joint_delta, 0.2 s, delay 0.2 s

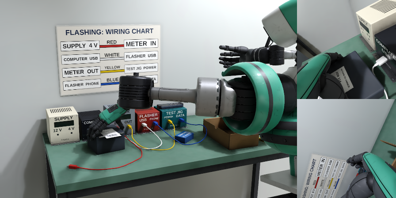R joints 116 47 -86 138 -154 74 18, 503 7 377, 61 79 11, 75 -53 -39, 96, tips 15 -12 123, 21 106 124, 4 106 125, -13 107 122, -28 104 102. L joints 106 61 -105 87 -126 88 -53, 597 463 62, 24 1 -97, 4 -100 0, 96, tips 19 14 120, 21 -119 117, 4 -115 122, -13 -115 117, -28 -114 95. Torso joints 176. Base. Camera -653 767 527, 90 -35 -25, -36 -93 0

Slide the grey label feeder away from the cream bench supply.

R500504500502500498500500 L501494501508500503504500t498486503i500519508m501511502r501504501l500501501 B500500500
